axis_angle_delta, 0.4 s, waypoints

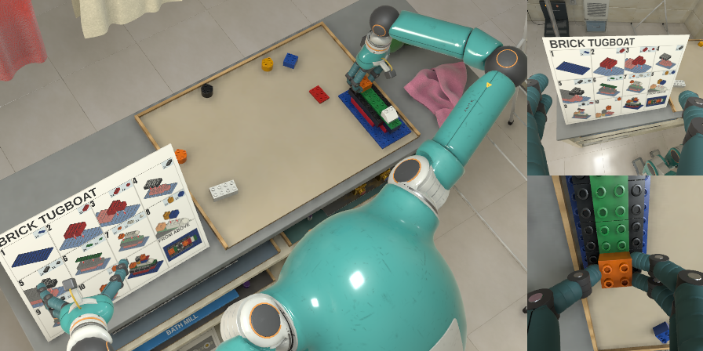R 413 -467 80, 2 4 -100, 17 98 4, 25, tips 0 -21 144, 12 22 146, -12 22 146. L 327 427 379, 73 -37 -58, -38 -92 11, 126, tips 0 75 145, 12 -74 147, -12 -74 147. Base. Camera -225 591 1720, 32 -36 -87, -68 -73 5

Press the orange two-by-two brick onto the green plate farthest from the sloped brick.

right position: 0.0 0.0 0.0; rotation: 0.48 0.87 0.08 0.3; gripper: 3.1; thumb: 0.0 -0.3 0.0; index: 0.0 0.2 0.0; middle: 0.0 0.2 0.0
left position: 0.1 -0.1 0.1
base: 0.0 0.0 0.0
